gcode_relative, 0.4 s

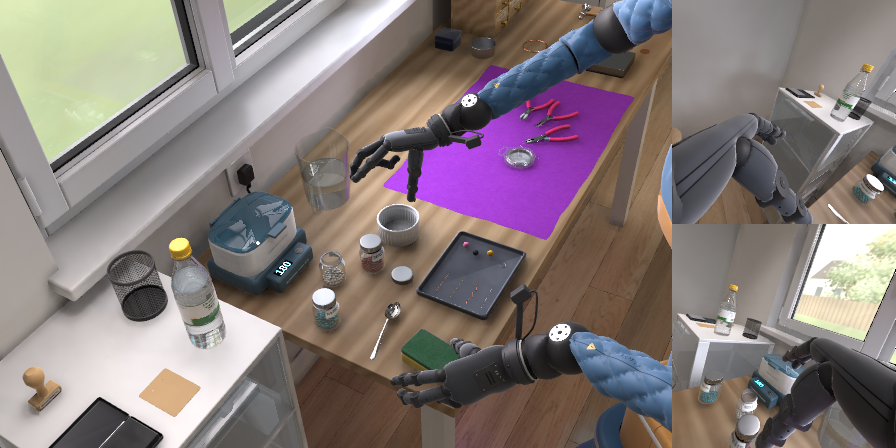R 496 -465 934, 53 25 -81, 84 -25 48, 96, tips 17 -13 122, 29 106 123, 6 107 125, -13 40 67. L 534 -48 909, 38 -71 -59, -88 -47 0, 96, tips 17 13 122, 29 -106 123, 6 -107 125, -13 -40 67. Camera 735 633 1847, -9 -74 -66, -97 21 -10

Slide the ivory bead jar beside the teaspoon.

T1 G91 G1 X66.5 Y17.1 Z-20.9 A-13.3 B4.7 C3.2 S96.0
T2 G91 G1 X0.0 Y-0.1 Z0.0
